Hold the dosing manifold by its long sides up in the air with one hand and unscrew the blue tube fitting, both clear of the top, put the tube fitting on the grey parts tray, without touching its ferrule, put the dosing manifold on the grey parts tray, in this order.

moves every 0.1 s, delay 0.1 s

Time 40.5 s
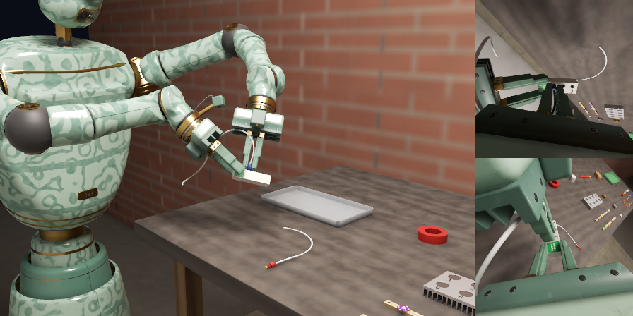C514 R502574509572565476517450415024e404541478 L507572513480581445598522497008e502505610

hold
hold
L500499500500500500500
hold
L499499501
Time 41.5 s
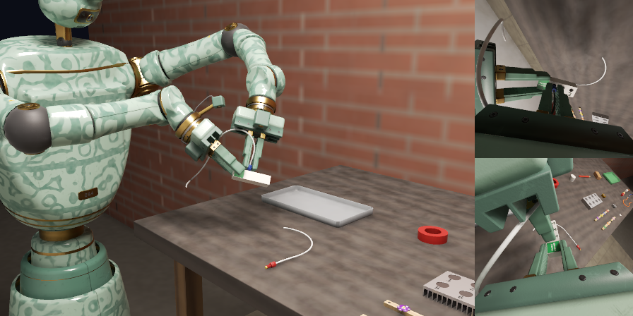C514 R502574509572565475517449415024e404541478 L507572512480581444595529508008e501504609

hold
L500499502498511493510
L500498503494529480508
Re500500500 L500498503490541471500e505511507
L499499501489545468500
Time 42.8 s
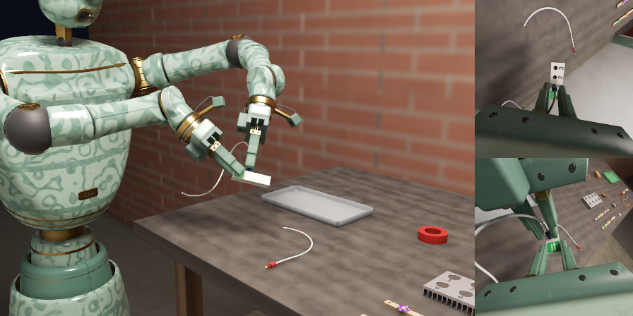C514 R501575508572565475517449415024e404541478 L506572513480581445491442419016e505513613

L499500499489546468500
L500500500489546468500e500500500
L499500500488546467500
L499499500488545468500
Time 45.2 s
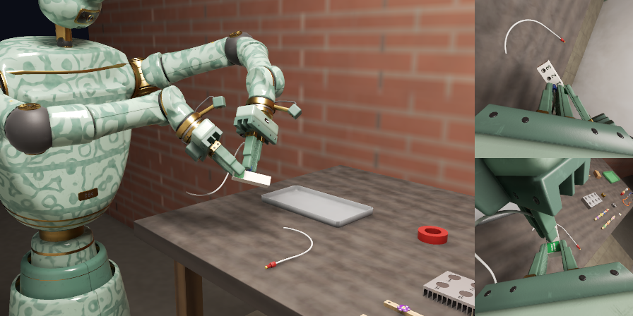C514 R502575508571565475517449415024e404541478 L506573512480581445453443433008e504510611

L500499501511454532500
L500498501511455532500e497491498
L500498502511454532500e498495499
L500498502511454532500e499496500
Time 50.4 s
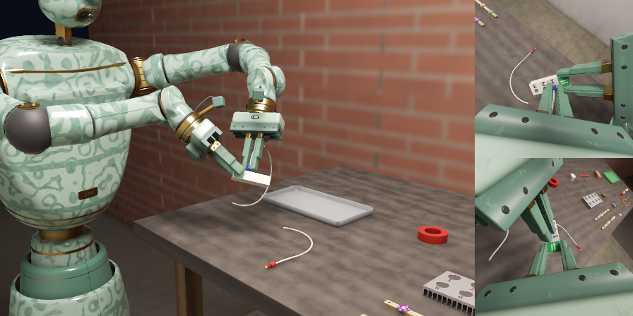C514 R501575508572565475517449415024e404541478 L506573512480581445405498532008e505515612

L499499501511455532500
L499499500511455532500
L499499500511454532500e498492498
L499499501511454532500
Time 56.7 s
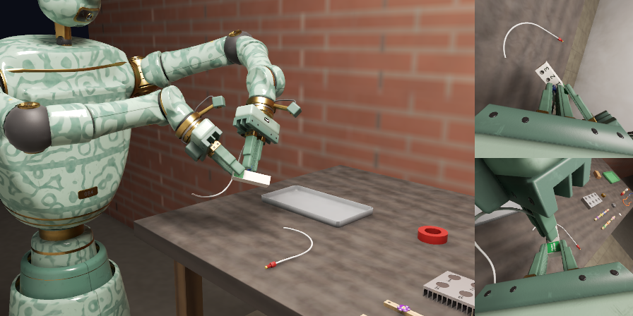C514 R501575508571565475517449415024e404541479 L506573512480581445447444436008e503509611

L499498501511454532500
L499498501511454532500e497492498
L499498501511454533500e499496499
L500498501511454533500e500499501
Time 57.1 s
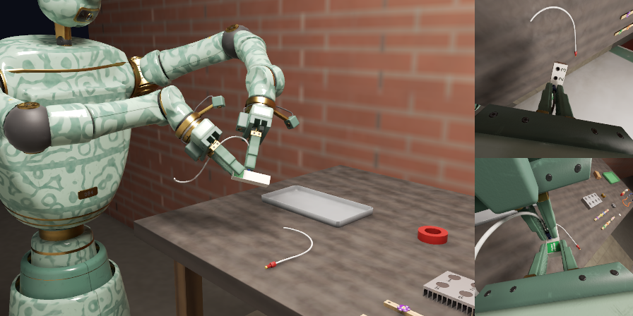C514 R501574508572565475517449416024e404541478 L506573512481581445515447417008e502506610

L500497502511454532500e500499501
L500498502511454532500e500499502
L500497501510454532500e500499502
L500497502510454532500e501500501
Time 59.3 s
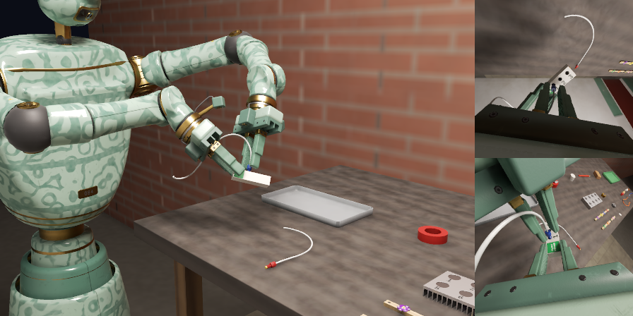C514 R501575508572565475517449415024e404541479 L507572513480581445558464427016e503510612

L500500500489546468500
L500500500489546468500
L499500500489546468500
L499500500489545468500
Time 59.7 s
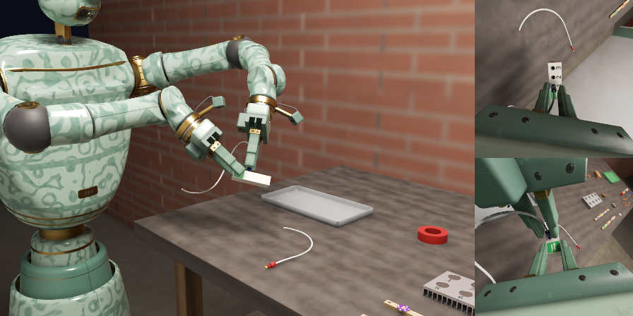C514 R502575508572565475517449415024e404541479 L507572513480581445480442421016e504513612

L499500500489545468500
L499499500488546468500
L499499500489547468500e500500499
L499500500489546468500
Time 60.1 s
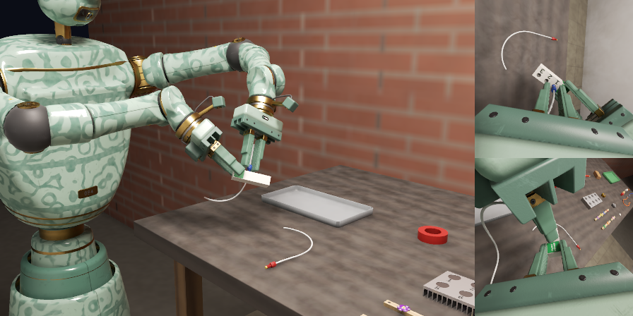C514 R501575508572565475517449415024e404541479 L507572512480581445416457467016e505515613

L499500499489546468500
L499500500489543470500e500500500
L500499500493527481500
hold
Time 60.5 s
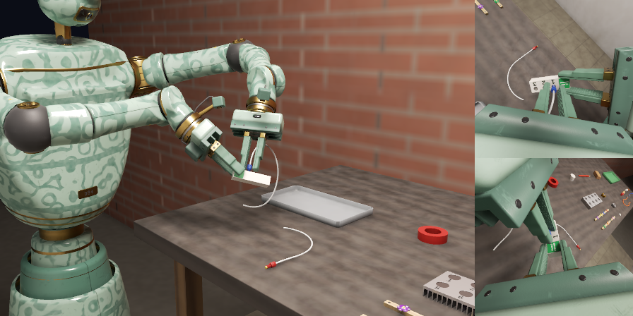C514 R502575508572565475517449415024e404541479 L506573512480581445406500534016e505515612

hold
L499500501500500500483
hold
hold
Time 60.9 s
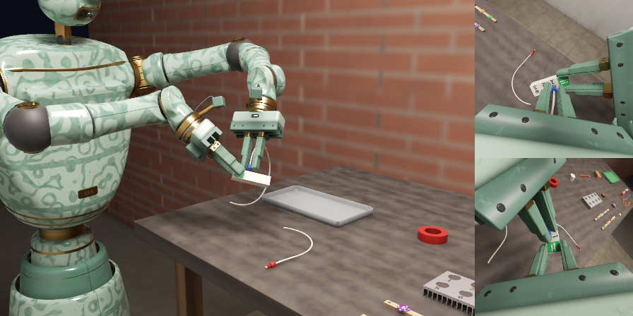C514 R502575508572565475517449415024e404541479 L507572512480581445409506542009e505515612

hold
L500500500501497502500
L500499500505481513500
L500499500509464525500
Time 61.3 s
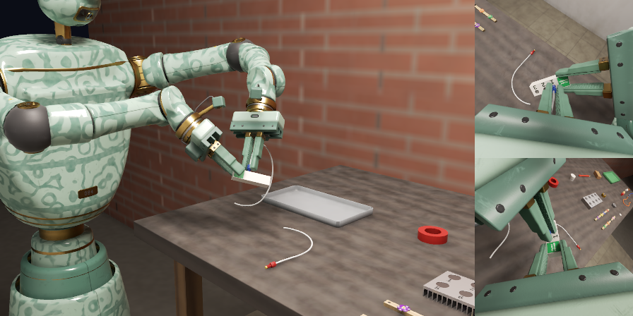C514 R502575508572565475517449415024e404541479 L506572512480581445409505541008e505515612

L499499500510456530500
L499499500511455531500
L499499501511454532500
L499499501511454532500e498493499
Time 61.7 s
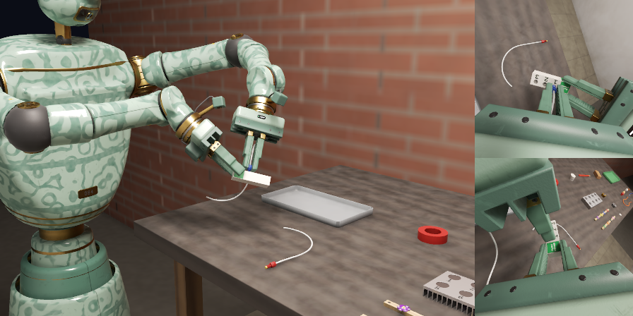C514 R501575508571565475517449415024e404541479 L507572512480581445405471491008e504511611

L499499501511454533500
L499499500511455532500
L499499500511455532500
L499498501511455532500e497491498
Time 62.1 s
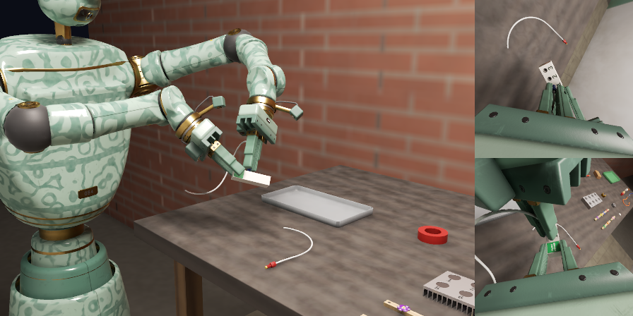C514 R501575508571565475517449415024e404541479 L507572512480581445463442427008e503508610

L499498501511454532500e499496500
L499498501511454532500e500499501
L499498501510454532500e500499501
L499497501510454532500e501500501
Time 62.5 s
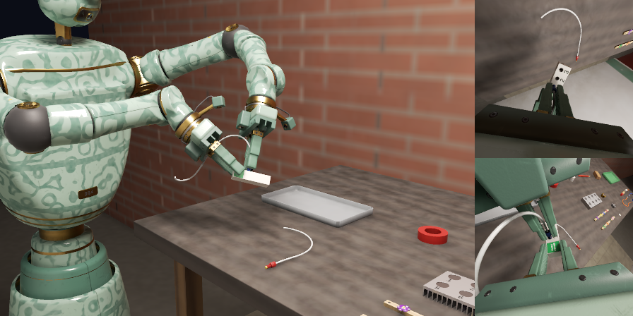C514 R501574508572565475517449415024e404541479 L507572513481581445533453418008e502505609

L500497501510455532500
L500497501510455532500e501500501
L500497501511454532500e500500502
L500497502510457530500e500499502
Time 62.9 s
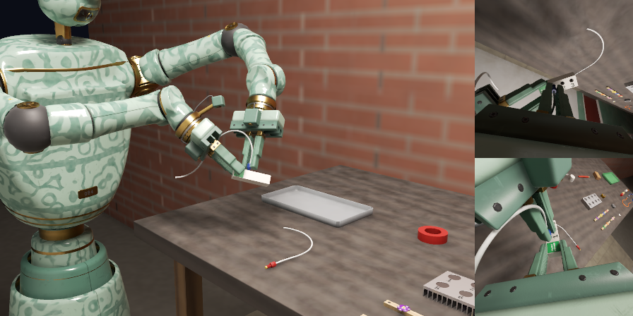C514 R502574508572565475516449415024e404541479 L507572513480581445594499466008e502504610

L500497501506473520500
L500497501502490508500
hold
hold
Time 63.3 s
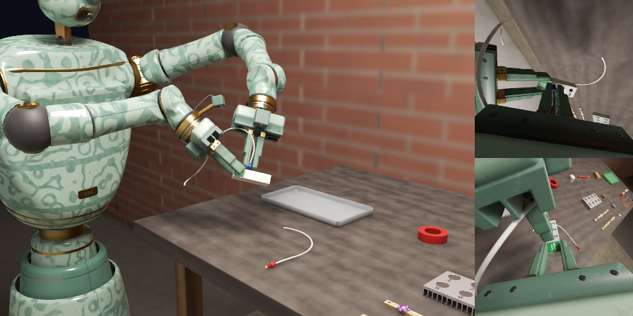C514 R502574508572565475516450415024e404541478 L507572513480581445596528507008e501504610

L499499500500500500500
hold
hold
hold
L500498501495519487510
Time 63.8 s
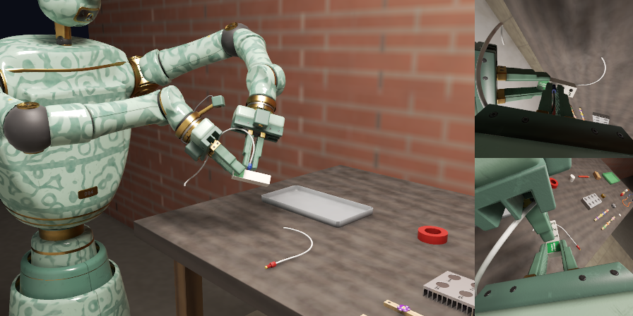C514 R502574508572565475516450415024e404541478 L507572513480581445596528507008e501504609

L500497501491537474508
L500498501489545469500
L499499501489546468500
L500500500489545468500e504512504
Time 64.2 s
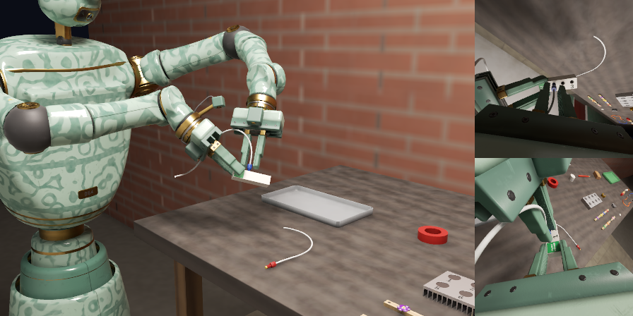C514 R502574508572565475516450415024e404541478 L507571513480581445596504472016e502506611

L499500500489545468500
L499500500489546468500
L499500500489546468500
L500500500489546468500
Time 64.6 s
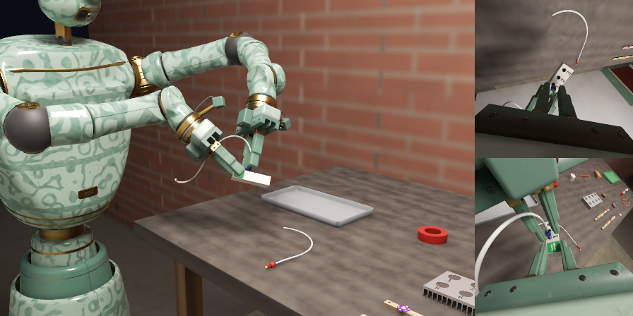C514 R502575508572565475517449415024e404541479 L507572513480581445550460423016e504511612

L500501500488546468500e503511502
L499500500488546468500
L499500500489546467500
L499499500489546467500
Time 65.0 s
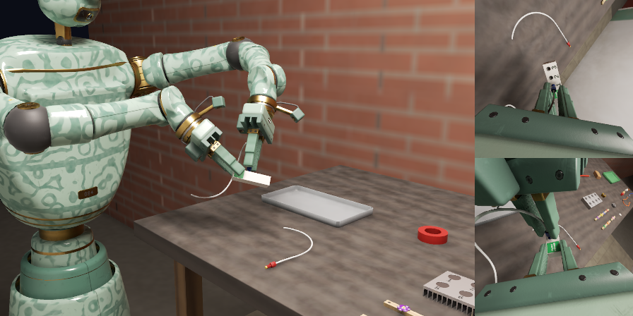C514 R502575508572565475517449415024e404541479 L507572513480581445461442429016e505514613

L499500500489545468500
L499500500489545468500
L499500500489546469500e499497499
L499500500489546468500
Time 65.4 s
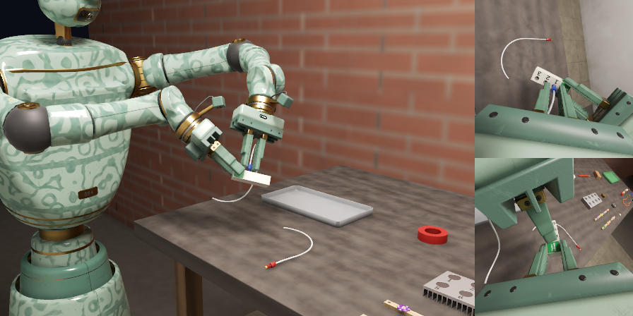C514 R502575508572565475517449415024e404541479 L507572512481581445407466483016e505515613

L500500500489543470500
L499500500493528481500
hold
L499499500500501499500
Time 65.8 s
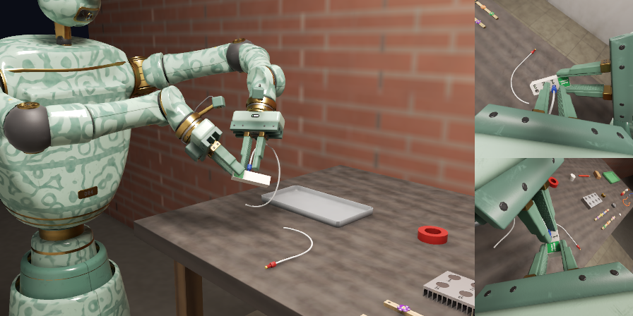C514 R502575508572565475517449415024e404541479 L507572512480581445409505541016e505515613

L499499501500500500483
hold
hold
hold
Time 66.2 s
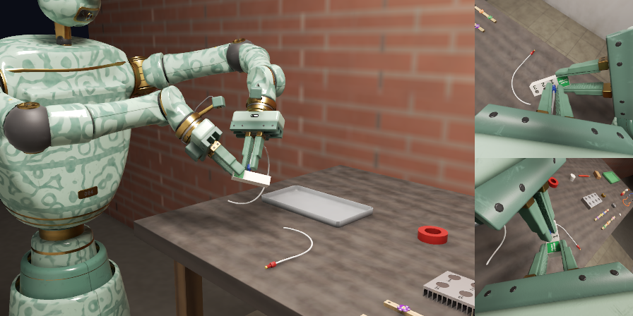C514 R501575508572565475517449415024e404541479 L506572512480581445410506542008e505515613

L500499500501497502500
L500499500505481513500
L500500500509464525500
L499500501510456530500e499495501
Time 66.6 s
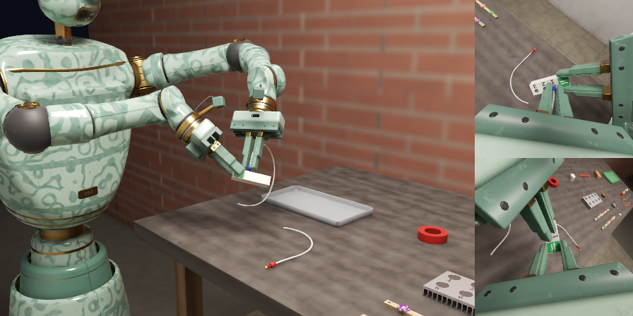C514 R502575508572565475517449415024e404541479 L507572512480581445405498532008e505515612

L499499501511455531500
L499499501511454532500
L499499500511454533500
L499499500511455532500e498494499
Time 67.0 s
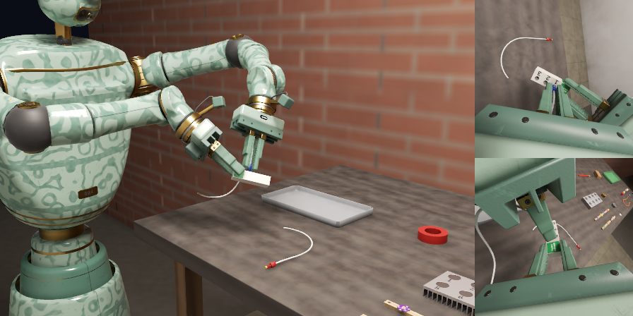C514 R501575508571565475517449415024e404541479 L507572512480581445417456465008e504512612

L499499500511455532500
L499499501511454532500
L499498501511454532500
L499498501511455532500
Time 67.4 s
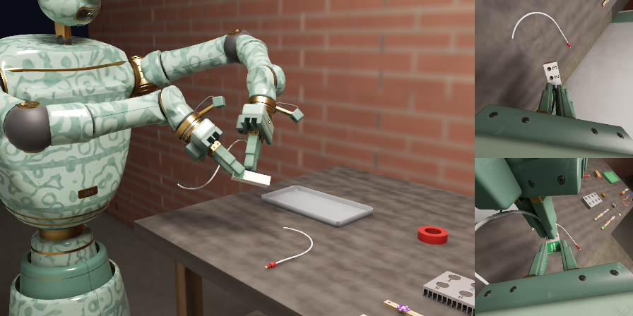C514 R501575508571565475517449415024e404541479 L507572512481581445483442421008e503508611

L499498501511455532500e498494498
L499498501511455532500e499498500
L500497501510454532500e500499501
L500497501510454532500e500499503
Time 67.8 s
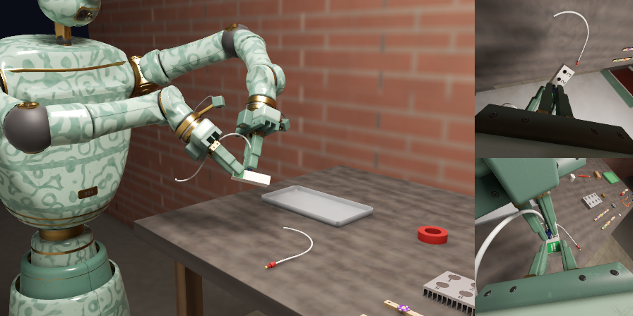C514 R501574508572565475517449415024e404541478 L507572513481581445551461424008e502505609

L500497501510454532500e500499502
L500497501511454533500e500499501
L500497502510457530500e500499501
L500497502506473519500
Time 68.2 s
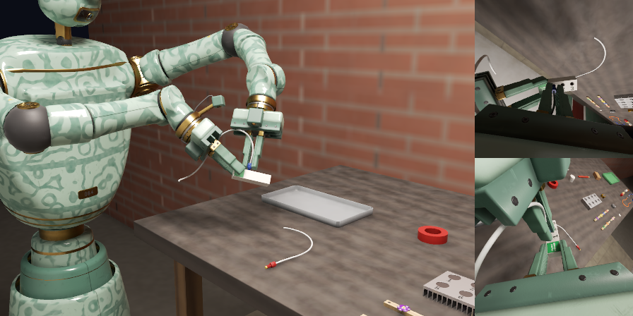C514 R502574508572565475516449415024e404541479 L507572513480581445598512483008e501504610

hold
hold
L500497501500500500500
hold
hold
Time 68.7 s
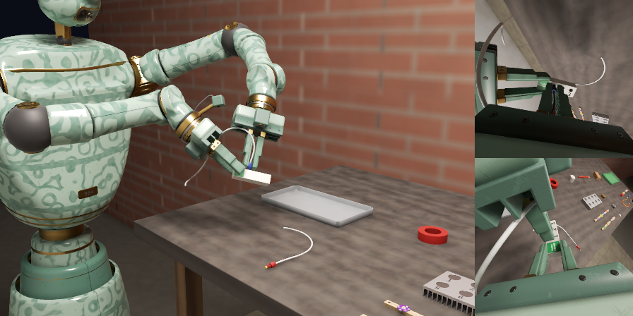C514 R502574509572565475516450415024e404541479 L507572513480581445596528508008e501504610

L500499500500500500500
hold
L499499501
hold
L499499500
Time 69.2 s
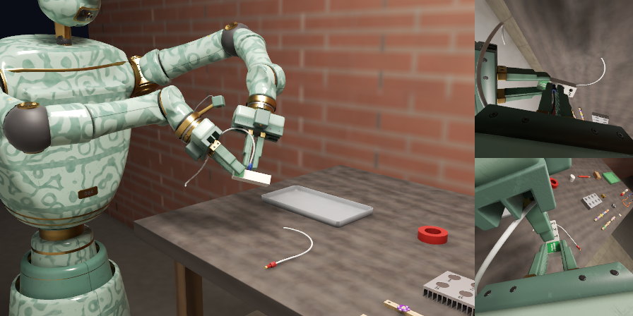C514 R502574509572565475516450415024e404541479 L507572513480581445596528508008e501504610

L500499500
hold
hold
L500498501499503498510
